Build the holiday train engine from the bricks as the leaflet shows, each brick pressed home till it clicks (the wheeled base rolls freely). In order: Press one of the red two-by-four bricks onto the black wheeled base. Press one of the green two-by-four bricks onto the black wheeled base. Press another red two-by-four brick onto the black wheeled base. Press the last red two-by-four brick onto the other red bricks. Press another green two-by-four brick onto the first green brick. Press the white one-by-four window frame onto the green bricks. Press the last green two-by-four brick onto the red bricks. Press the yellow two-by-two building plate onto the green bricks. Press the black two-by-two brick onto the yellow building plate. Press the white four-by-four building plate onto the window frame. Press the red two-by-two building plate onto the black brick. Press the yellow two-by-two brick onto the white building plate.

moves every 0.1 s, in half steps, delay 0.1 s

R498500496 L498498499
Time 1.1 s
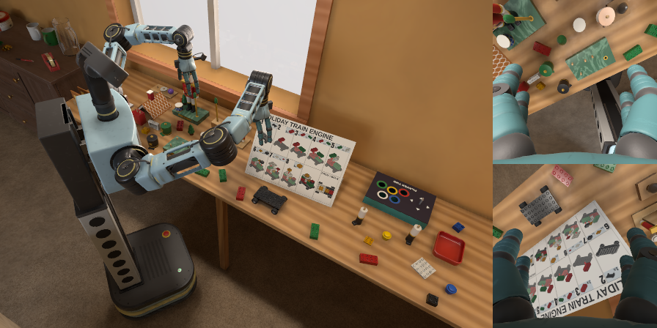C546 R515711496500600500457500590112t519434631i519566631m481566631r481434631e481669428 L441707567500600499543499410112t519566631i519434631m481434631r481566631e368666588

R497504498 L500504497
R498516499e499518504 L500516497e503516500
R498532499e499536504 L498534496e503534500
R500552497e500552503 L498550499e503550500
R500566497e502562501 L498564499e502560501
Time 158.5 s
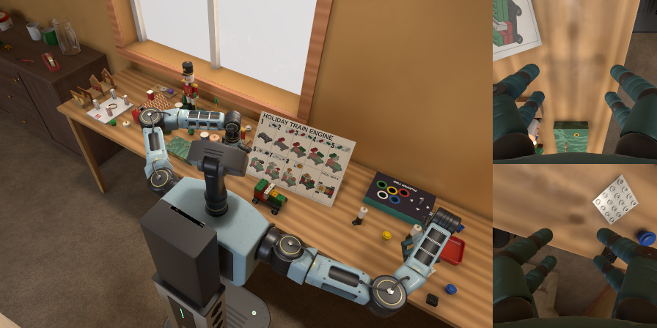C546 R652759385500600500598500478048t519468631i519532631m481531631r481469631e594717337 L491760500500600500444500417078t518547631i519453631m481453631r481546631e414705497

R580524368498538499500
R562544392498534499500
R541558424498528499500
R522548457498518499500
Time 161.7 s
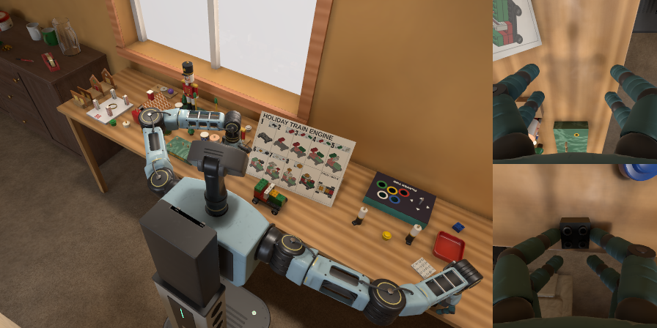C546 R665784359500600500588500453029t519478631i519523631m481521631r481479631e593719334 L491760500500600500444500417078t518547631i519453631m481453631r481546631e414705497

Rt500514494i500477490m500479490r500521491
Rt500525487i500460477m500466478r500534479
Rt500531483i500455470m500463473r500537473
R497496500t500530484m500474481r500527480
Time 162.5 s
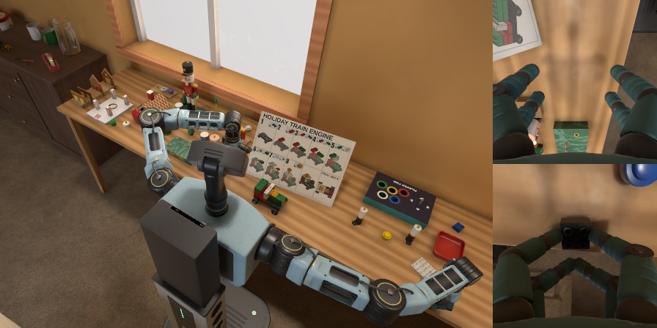C546 R664782361500600500589500455024t519481630i519521631m481504625r481495626e592719334 L491760500500600500444500417078t518547631i519453631m481453631r481546631e414705497

R451452628500460500500
R426456634500456500500
R401460628500454500500
R384466621500452500500
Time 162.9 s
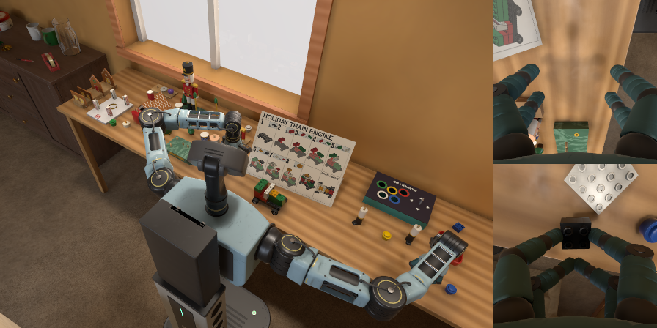C546 R658775378500600500596500472024t519481630i519521631m481504625r481494626e594719336 L491760500500600500444500417078t518547631i519453631m481453631r481546631e414705497

R371470614502452501500
R365474609502452501500
R359476605500452503500
R355476602500452503500
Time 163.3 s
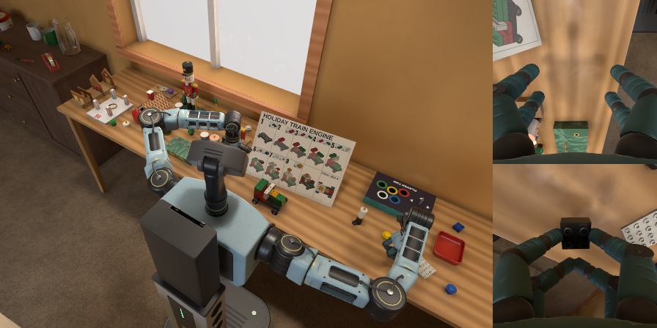C546 R637770399501600500600499501024t519481630i519521631m481504625r481494626e593718335 L491760500500600500444500417078t518547631i519453631m481453631r481546631e414704497

R355478599500452503500
R353480595500452503500
R353480595500452503500e525508561
R351480594500452503500e529506576
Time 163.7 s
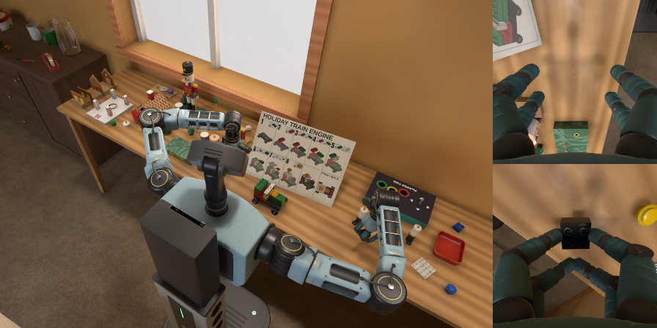C546 R614766415501600500596499528024t519481630i519521631m481504625r481494626e595719340 L490760500500600500444500417078t518547631i519453631m481453631r481546631e414704497

R351480594500452503500
R350482593500452503500
R351480591500452503500
R351480591500452503500
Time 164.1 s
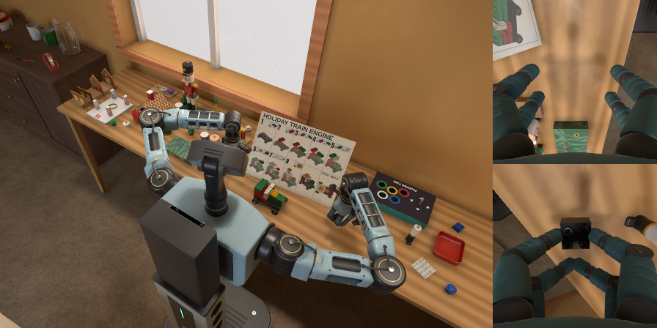C546 R591763430501600500585500552024t519481630i519521631m481504625r481494626e600720353 L490760500500600500444500417078t518547631i519453631m481453631r481546631e414704497

R350482593500452503500t500531484m500473479r500529478
R350482593502452501500
R350482593502454501500e473496654
R352482590500458503500e461486650
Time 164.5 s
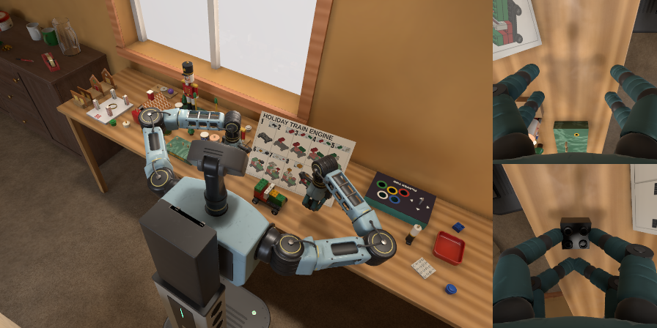C546 R568760445501600500569500573024t519481630i519521631m481504625r481494626e601722375 L490760500500600500444500417078t518547631i519453631m481453631r481546631e414704497

R365484579500470503500e456472631
R385488565e455470606
R422490542502492501500
hold
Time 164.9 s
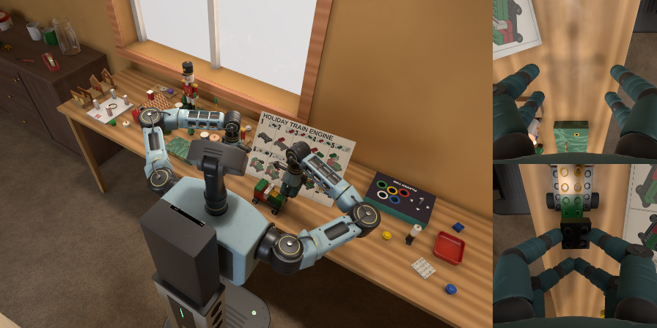C546 R547758458500600499556500583024t519481630i519521631m481504625r481494626e594718397 L490760500500600500444500417078t518547631i519453631m481453631r481546631e414704497

hold
hold
hold
hold
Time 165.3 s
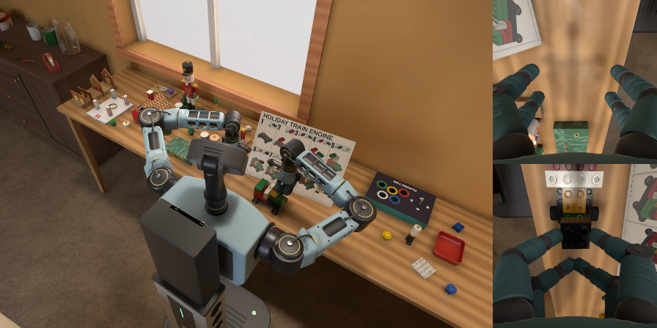C546 R544758460500600500556500583024t519481630i519521631m481504625r481494626e592717402 L490760500500600500444500417078t518547631i519453631m481453631r481546631e414704497

hold
hold
R502502497
hold
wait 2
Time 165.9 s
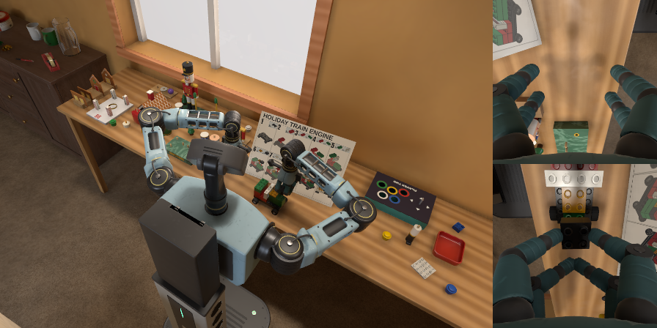C546 R544758460500600500556500583024t519481630i519521631m481504625r481494626e592717402 L490760500500600500444500417078t518547631i519453631m481453631r481546631e414704497

Ri501453467
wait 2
R500508493503502500500
R502520491505502496500
R502532491
R500536493502502497500
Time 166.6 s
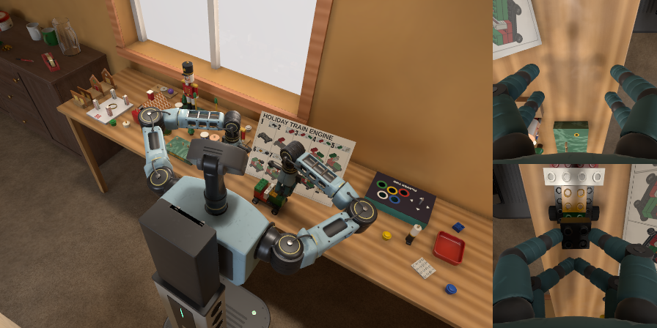C546 R544760459501600501556498583024t519481630i519521631m481504625r481494626e592718401 L490760500500600500444500417078t518547631i519453631m481453631r481546631e414704497

R499532494
R498524496
hold
hold
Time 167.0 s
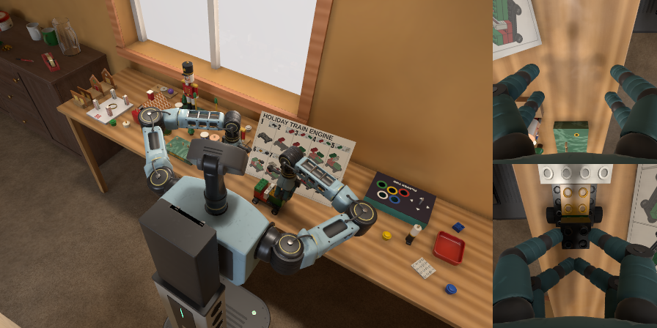C546 R544765459502600502557497582024t519481630i519521631m481504625r481494626e593720400 L490760500500600500444500417078t518547631i519453631m481453631r481546631e414704497

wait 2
R500500500501500498500
Rt499530485i501453466
R500502500501498498500
R500506497
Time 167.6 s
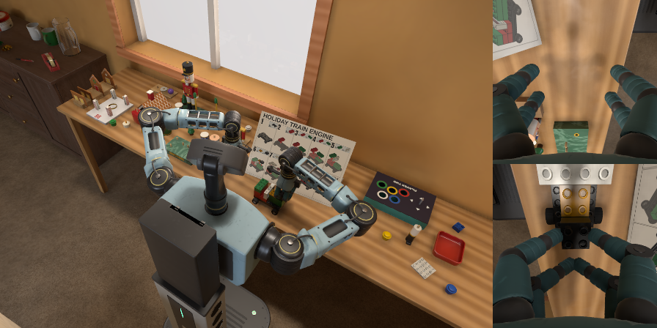C546 R544765459502600502557497582024t519481630i519521631m481504625r481494626e593720400 L490760500500600500444500417078t518547631i519453631m481453631r481546631e414704497

R500514497
R500520497
R500526497
R500530497
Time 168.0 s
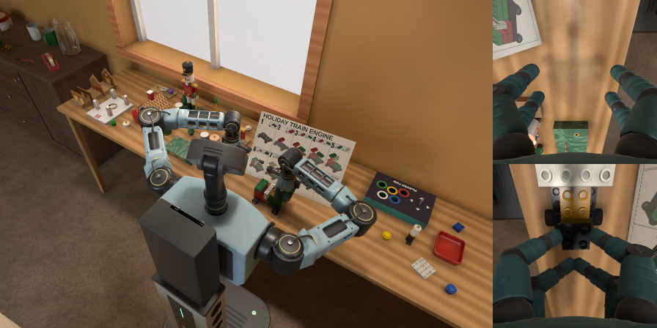C546 R544766459502600503556496583024t518481630i519521631m481504625r481494626e593721400 L490760500500600500444500417078t518547631i519453631m481453631r481546631e414704497

R500526497
Rt501531483i500454469
R502518497
R502510497
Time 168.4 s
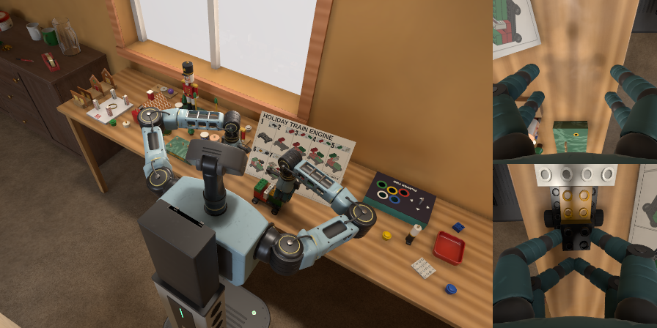C546 R544768459502600504556496582024t518482629i519522631m481504625r481494626e593721400 L490760500500600500444500417078t518547631i519453631m481453631r481546631e414704497

hold
hold
R501510498
hold
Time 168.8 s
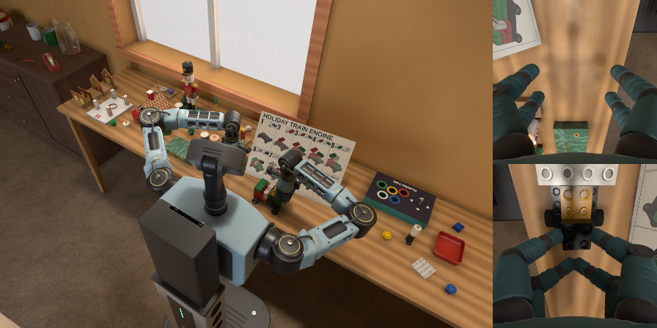C546 R544767459502600504556496583024t519482629i519522631m481504625r481494626e593721400 L490760500500600500444500417078t518547631i519453631m481453631r481546631e414704497

hold
R501504498t500516494i500473489m500485491r500516491
R501500498t500501500i500501500m500501500r500501500
R501498498t500498500i500502500m500502500r500498500
